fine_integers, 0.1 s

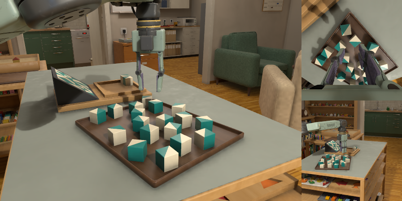R 738 59 97, 1 1 -100, 85 -53 0, 40. Base. Camera 472 -538 272, 38 86 -33, 91 -41 -2
73808,5892,9661,-27509,-15166,-163,3957,0,0,0

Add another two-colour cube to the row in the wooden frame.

73258,252,9683,-28226,-13852,-17,3956,-10,-8,0
